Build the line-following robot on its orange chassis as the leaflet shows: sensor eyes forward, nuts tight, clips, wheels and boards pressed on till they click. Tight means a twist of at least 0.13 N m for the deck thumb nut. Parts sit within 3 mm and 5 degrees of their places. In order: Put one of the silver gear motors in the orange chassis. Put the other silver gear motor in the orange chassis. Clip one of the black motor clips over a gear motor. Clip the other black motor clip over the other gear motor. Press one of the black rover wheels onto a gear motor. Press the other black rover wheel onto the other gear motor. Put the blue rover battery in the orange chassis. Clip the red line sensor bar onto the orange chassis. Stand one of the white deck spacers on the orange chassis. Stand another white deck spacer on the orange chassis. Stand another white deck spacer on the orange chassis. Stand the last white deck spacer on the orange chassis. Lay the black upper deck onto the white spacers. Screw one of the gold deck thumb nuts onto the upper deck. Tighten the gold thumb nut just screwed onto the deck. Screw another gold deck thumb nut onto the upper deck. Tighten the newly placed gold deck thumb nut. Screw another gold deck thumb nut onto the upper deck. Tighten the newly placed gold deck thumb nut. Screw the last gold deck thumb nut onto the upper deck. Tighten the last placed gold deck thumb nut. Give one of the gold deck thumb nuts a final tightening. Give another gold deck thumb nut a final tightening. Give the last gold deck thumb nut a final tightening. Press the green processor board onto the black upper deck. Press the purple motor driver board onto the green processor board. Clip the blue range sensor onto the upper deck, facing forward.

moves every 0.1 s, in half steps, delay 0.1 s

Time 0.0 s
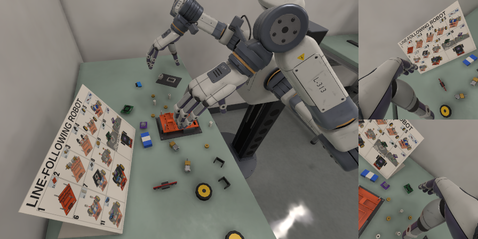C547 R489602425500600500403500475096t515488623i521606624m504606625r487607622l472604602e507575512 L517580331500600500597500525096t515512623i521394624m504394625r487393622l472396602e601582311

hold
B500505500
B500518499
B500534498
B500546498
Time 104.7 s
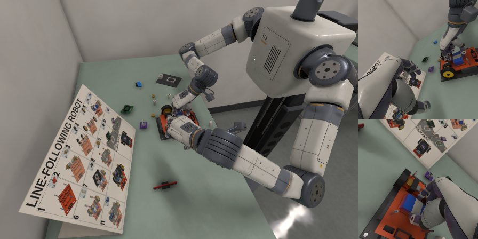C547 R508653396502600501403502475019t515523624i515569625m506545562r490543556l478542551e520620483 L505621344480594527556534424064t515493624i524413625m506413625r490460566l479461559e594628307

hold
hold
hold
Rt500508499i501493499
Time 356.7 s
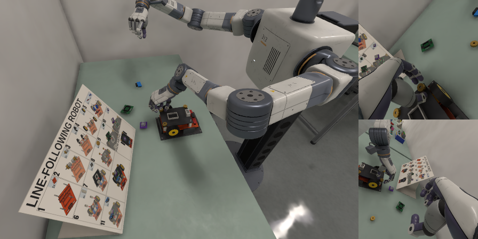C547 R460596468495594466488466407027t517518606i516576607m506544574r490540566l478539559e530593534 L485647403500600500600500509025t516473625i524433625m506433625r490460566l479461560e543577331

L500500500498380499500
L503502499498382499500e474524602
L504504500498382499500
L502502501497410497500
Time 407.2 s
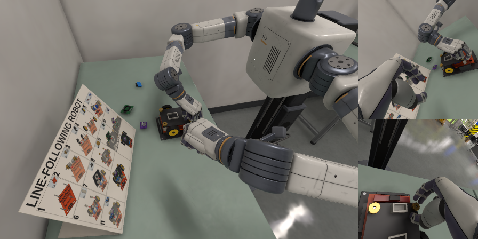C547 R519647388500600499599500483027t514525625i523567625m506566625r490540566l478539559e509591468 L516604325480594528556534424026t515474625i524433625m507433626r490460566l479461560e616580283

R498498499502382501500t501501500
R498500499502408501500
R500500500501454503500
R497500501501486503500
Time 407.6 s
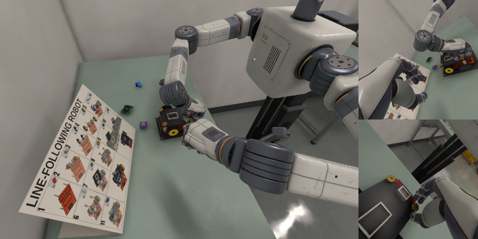C547 R520647388501600499581499558025t515527625i523567625m506566625r490540566l478539559e512587449 L516604325480594528556534424026t515474625i524433625m507433626r490460566l479461560e616580283

hold
hold
Rt500506500i500497501m500496501
hold
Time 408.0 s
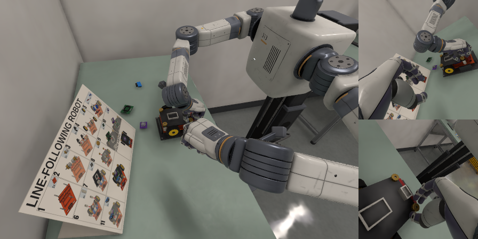C547 R519647389501600500577500563025t515527625i523567625m506566625r490540566l478539559e513587448 L516604325480594528556534424026t515474625i524433625m507433626r490460566l479461560e616580283

Rt500506500i500495500m500495500
Rt500501500i500493500m500494500
Ri500494500m500494500
Ri500494500m500499500
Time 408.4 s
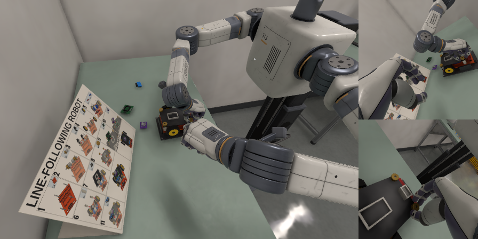C547 R519647388500600500578500563015t515531625i523562626m506561626r490540566l478539559e513587448 L516604325480594528556534424026t515474625i524433625m507433626r490460566l479461560e616580283

Rt500504499i500498499m500498499
Rt501511497i500496498m500496498r500500499l501500499
Rt501516496i499494498m499493497r500500497l501500497
Rt501515496i499494498m499493497
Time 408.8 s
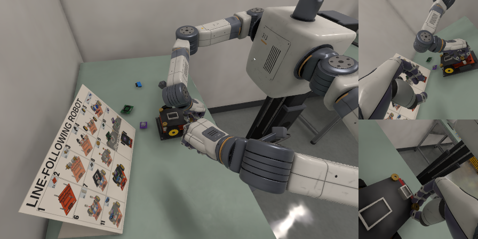C547 R519647388500600500578500563012t515532625i524558625m507560626r490540565l479539559e513587448 L516604325480594528556534424026t515474625i524433625m507433626r490460566l479461560e616580283

R502500501500508500500r500500497
R502500501500548500500m500493497r500500497l500500498
R502500501500594500500t502513496l501500498
R500500500500620500500t502514496i498494498m500493497r500500497l501501498e478520593
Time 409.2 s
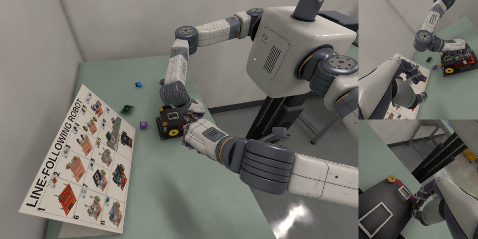C547 R519647388500600500590500544011t514533625i524558625m506559626r490540561l479539556e512588450 L516604325479594528556535425026t515474625i524433625m507433626r490460566l479461560e616580283

R500502500500624500500t502516495i498493498m500492497r500500497l500501498
R500500500500626500500t502517494i498492497m500491496l500500498e487512617
R500500500497624501500t503518494i498491497r500501498l500500498
R498502499497614501500r500501498l500501498e498490602
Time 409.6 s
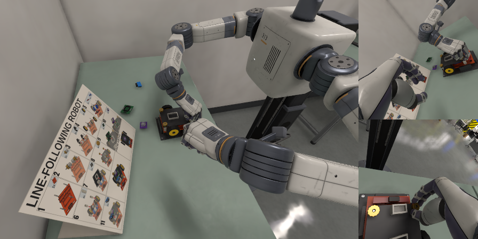C547 R519647388500600501591501458010t515533624i524558626m506559626r490540558l479540553e508591471 L516603325479594528556534425026t515474625i524433625m507433626r490460566l479461560e616580283

R498500499498606499500e499464585
R498500499498594499500
R498500499497582501500t502517494r499501499l500501499
R500500500499572502500e499456526
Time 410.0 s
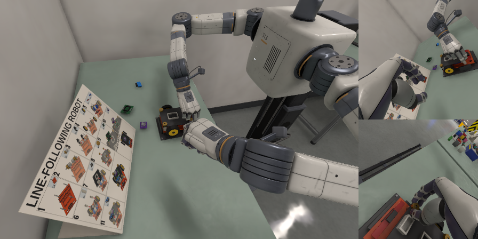C547 R519647388500600501540500408010t515533625i524558626m507559625r490541557l479541551e508586488 L516603325479594528556534424026t515474625i524433625m507433626r490460566l479461560e616580283

R500502500500568500500e498452510
R500502500500568500500r500502499
R500502500500570500500
R500502500500572500500
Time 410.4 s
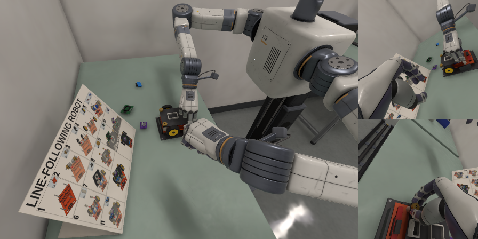C547 R519647388500600500493500400010t515533624i524558626m507559625r490543556l478542551e508578491 L516604325480594528556534425026t515474625i524433625m507433626r490460566l479461560e616580283

R498502499500578500500
R498502499500594500500
R497500501500608500500e499544434
R497500501500618500500
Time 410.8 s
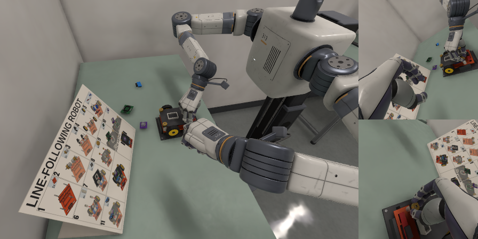C547 R519647388501600500437500422010t515533624i524558626m507559625r490543555l478542551e508585488 L516603325480594528556534424026t515474625i524433625m507433626r490460566l479461560e616580283

R497500501502612501500e506536398
R497500501502572501500
hold
R499500502502506501500
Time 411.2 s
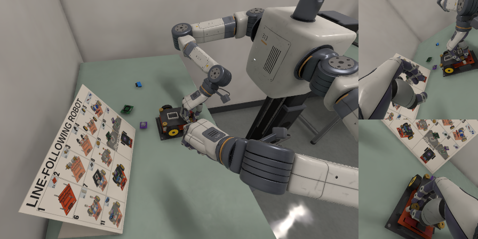C547 R519647388500600499403500474011t516532625i524558626m507558625r490543555l478542551e509593472 L516604325480594528556534424026t515474625i524433625m507433626r490460566l479461560e616580283

hold
hold
Rt500517494m499493497
Rt500508498i499496499m500496499
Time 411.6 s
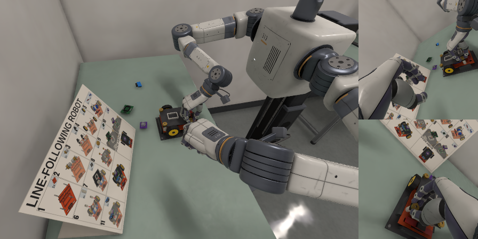C547 R519647388500600500403500475011t516533624i524558626m506558625r490543555l478542551e509593471 L516604325480594528556534424026t515474625i524433625m507433626r490460566l479461560e616580283

Rt500499500i500501500m501500500
R497500501t500498500i500502500m500502500
Rt500496500i500504500m500504500
Rt500494500i500509500m500509500r500498502l500499502
Rt500494500m500507500r500499503l500499503
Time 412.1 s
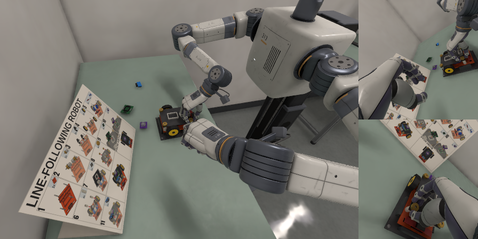C547 R519647388500600500403500475018t516529625i524561626m507561626r490543555l478542551e509593471 L516604325480594528556534424026t515474625i524433625m507433626r490460566l479461560e616580283

Rt500498500i500504500r500498507l501498506
Rt499501500r500500505l500499504
Rr500499503
Rr500500502l500500502
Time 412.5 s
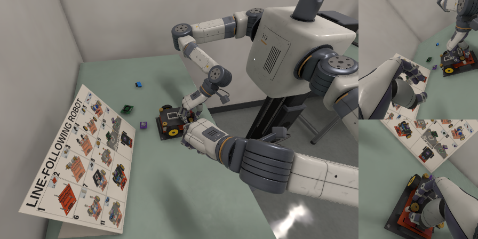C547 R519647388500600500403500475027t515526625i524567626m507567626r490541562l478540556e509593471 L516604325480594528556534424026t515474625i524433625m507433626r490460566l479461560e616580283

R500500500500468500500r500500502
R501500498500420500500r500500502e493470569
R502500501500390500500r500500502l501500501
R501500503501382498500
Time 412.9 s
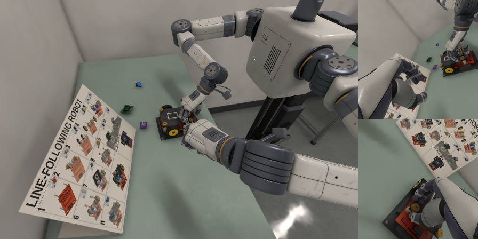C547 R519647388500600501418500443026t515526625i524567626m507567626r490541564l478540558e508590477 L516604325480594528556535425026t515474625i524433625m507433626r490460566l479461560e616580283

R501500503498392499500l500500501e502452569
R500500500496408498500r500499501e501440538
R501500498499424497500l500499501
R500498500499430497500
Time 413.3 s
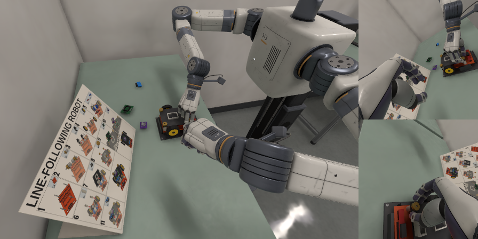C547 R519647388500600501475501403026t515526625i524567626m506567625r490540566l478540559e508580490 L516604325480594528556534424026t515474625i524433625m507433626r490460566l479461560e616580283

R497498501498432499500
R495500502498432499500
R496502500498434499500t498498500e500538496
R500502500498430499500t498497500e502576490
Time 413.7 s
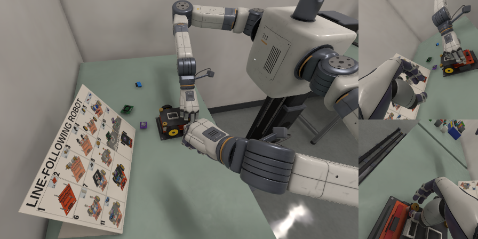C547 R519646388499600501523501403023t516530624i524567626m506567625r490540566l479539560e508574489 L516603325479594528556534425026t515474625i524433625m507433626r490460566l479461560e616580283

R499502502501416498500t498496500e504588471
R501502503501402498500
R500502500501388498500t499496500
R500500500500378500500t499496500e502508398
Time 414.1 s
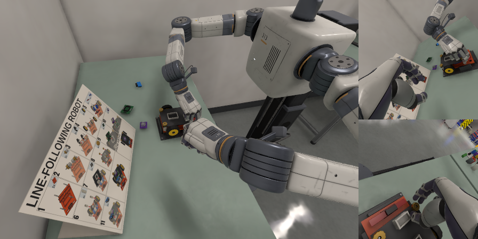C547 R519647389500600500576501434025t514527624i524567626m506567625r490540566l479539560e508589484 L516603325480594528556534424026t515474625i524433625m507433626r490460566l479461560e616580283

R501498498500376500500t501500500
R500498500500376500500e513486383
R500500500500376500500
R498500499502376501500e524478397
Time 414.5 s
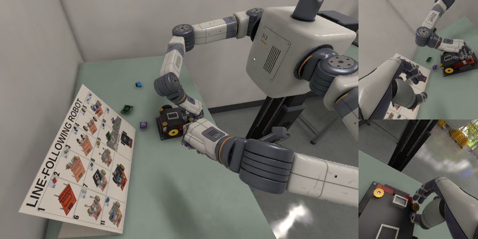C547 R519647388501600499599500517026t515526624i524567626m506567625r490540566l479539560e509590462 L516603325480594528556534424026t515474625i524433625m507433626r490460566l479461560e616580283

R500500500504412502500t500501500
R498500499503460503500
R497500501501490503500
hold
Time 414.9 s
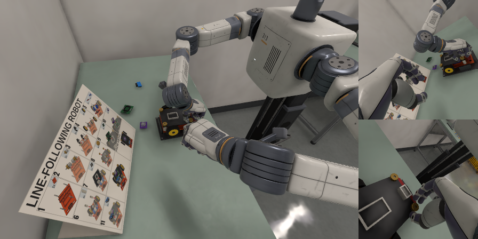C547 R520647388500600500577500563025t515527624i524567626m506567625r490540566l479539560e513587448 L516604325480594528556534424026t515474625i524433625m507433626r490460566l479461560e616580283

hold
Rt500504501i500493500m500495500
Rt500504501
Rt500505500i500493500m500494500
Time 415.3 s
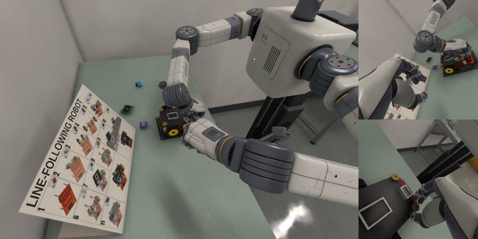C547 R519647388500600500577500563021t515529625i524564626m507565626r490540566l479539560e513587447 L516604325480594528556534424026t515474625i524433625m507433626r490460566l479461560e616580283

Rt500507499i500493499m500494499
Rt500502499i500493499m500494499
Rt500503499i500497499m500499500
Rt501512497i498495498m499496498r500500499l500500499
Rt502521493i497492496m499493496r500500497l501500497
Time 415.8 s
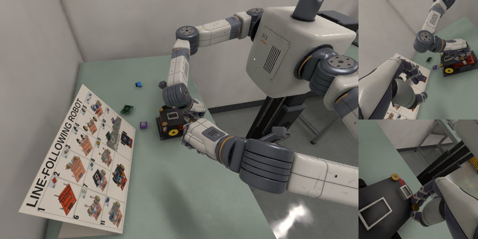C547 R519647389500600500577500563014t515530625i525558626m507559626r490540566l479539560e513587447 L516603325480594528556534424026t515474625i524433625m507433626r490460566l479461560e616580283

R500500500500514500500t503526491i497489496m499490495
R503500499500558500500i498488496r500500497l501501497e488506536
R503500499500600500500t502523492i498488496r500500497l501501497
R500500500498622499500t501518493i498490496m500491496r500500497
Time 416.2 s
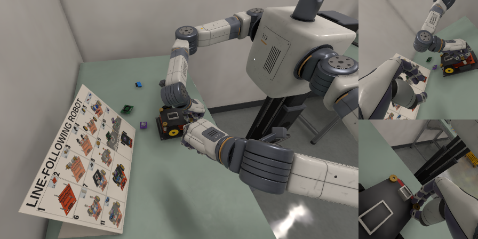C547 R519647388500600501587500550010t516533624i524557626m506559625r490540563l479539556e512587450 L516604325480594528556534425026t515474625i524433625m507433626r490460566l479461560e616580283

R500502500497624501500t500515495i498492497m500493497r500500497l500500498e481512612
R499502497500624500500t500516495m500492497r500500497l500500498
R499500497500620500500t500518494i498491497m500491496l500500498
R498500499498616499500t501521492i498489496m500489495r500501498l500501498e499488600
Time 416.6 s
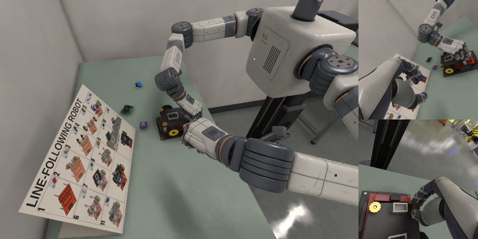C547 R520647388500600501594501465011t516533624i524557625m506560625r490540559l479540553e508590472 L516603325479594528556534424026t515474625i524433625m507433626r490460566l479461560e616580283

R498502499497606501500t501522492e499458581
R496500498497592501500
R496500498498578499500r499501499l500501499
R496502498500568500500e499450517
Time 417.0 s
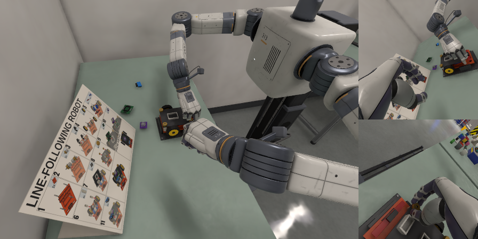C547 R520647388500600500544500410010t515533624i524556625m507560625r491541557l479541552e508584489 L516603325479594528556534425026t515474625i524433625m507433626r490460566l479461560e616580283

R496502500502566501500
R496502500502566501500r500502499
R496502500500568500500
R496502500500570500500
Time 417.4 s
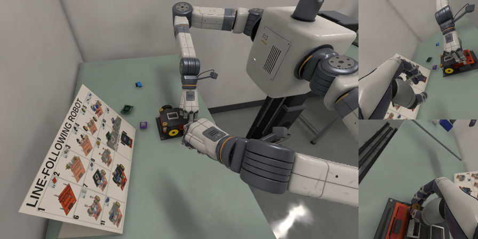C547 R520647388500600500498500400010t515533624i524556625m507560625r490542556l478542551e508576491 L516603325479594528556535425026t515474625i524433625m507433626r490460566l479461560e616580283

R496500500500578500500
R496502500501592503500e497540462
R496502500501606503500
R496500500502616501500e499536410
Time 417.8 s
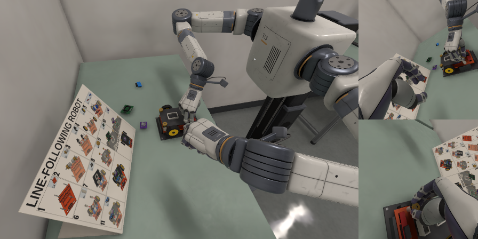C547 R520647388501600500446500416010t515533624i524556625m507560625r490543556l478542551e508583487 L516603325480594528556534424026t515474625i524433625m507433626r490460566l479461560e616580283

R495500502500610500500
R497500503501572503500t505522491m498487494
hold
Rt509522492i497492497
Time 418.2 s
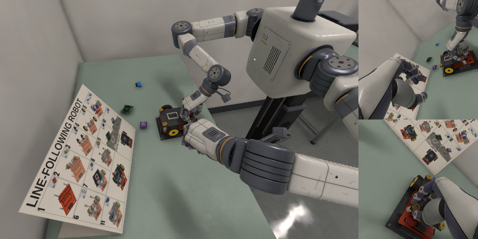C547 R520647388500600499404500471009t510534624i524555625m506560625r490543556l478542551e508591471 L516604325480594528556534425026t515474625i524433625m507433626r490460566l479461560e616580283

hold
Rt508521492m500489495
Rt503511497i499496498m500495498
Rt499500500i501500500m500501500
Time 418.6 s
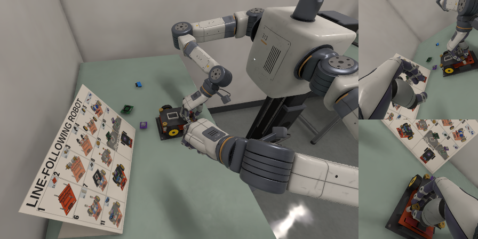C547 R519647388500600500404500473009t512533624i524556625m505559625r490543556l478542551e508591470 L516603325479594528556534424026t515474625i524433625m507433626r490460566l479461560e616580283

Rt499498500i501502500m500503500
Rt500496500i500504500m500505500
Rt501494499i501510499m500507500r500499502l500499502
Rt503494500i500511500m501505501r500499504l500499503
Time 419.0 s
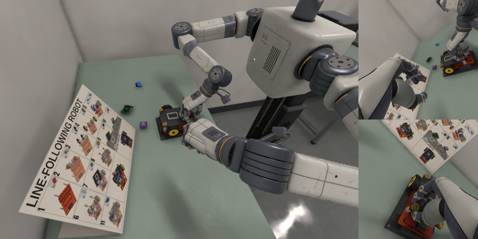C547 R519647388500600500404500473015t511530624i525558625m505562625r490543556l478542551e508591471 L516604325480594528556534424026t515474625i524433625m507433626r490460566l479461560e616580283

R500500500t503498500i499508500r500497505l501498506
Ri498502500r500499506l500499504
Ri499499500r500500504
Rr500501503l500500502
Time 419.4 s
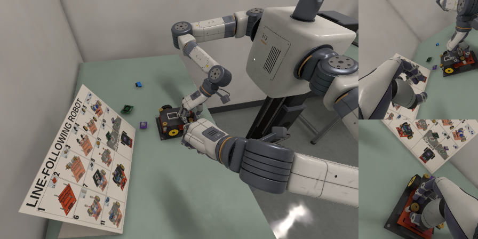C547 R519647388500600500404500473027t514526624i524568625m506567626r490540562l479539556e508591471 L516604325480594528556534424026t515474625i524433625m507433626r490460566l479461560e616580283

Rr500500502
R500498500
R500486500r500499501l500500502
R500466500r500499501
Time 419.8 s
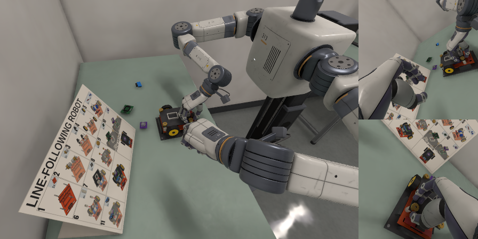C547 R519646388500600500404500473026t514526624i524567625m506567626r490541565l478539558e508591471 L516604325480594528556534424026t515474625i524433625m507433626r490460566l479461560e616580283

R500448500l501500501e495470502
R500438500e496464500
R502454501e496470498
R500478500
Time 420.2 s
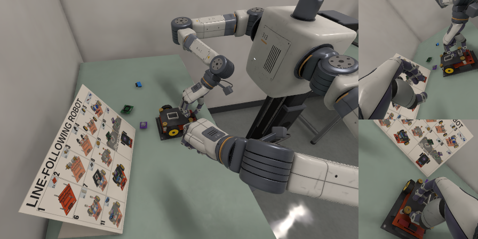C547 R519636388500600500404500473026t514526624i524567625m506567626r490540566l479539559e508585471 L516603325480594528556534424026t515474625i524433625m507433626r490460566l479461560e616580283

hold
hold
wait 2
Rt500495502i499507502m500496497
Rt500483503i497520503m499483484
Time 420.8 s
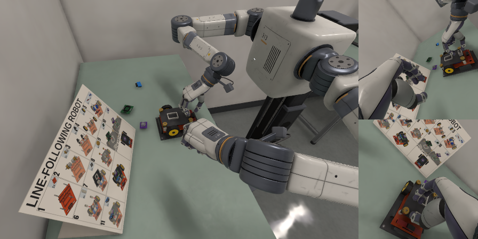C547 R519634388500600500404500473026t514526624i524567625m506567626r490540566l479539559e507583471 L516603325480594528556534424026t515474625i524433625m507433626r490460566l479461560e616580283

Rt500471501i495530501m499479467
Rt501468497i495530496m500483458
Ri494519495m501493470
Rm501500484
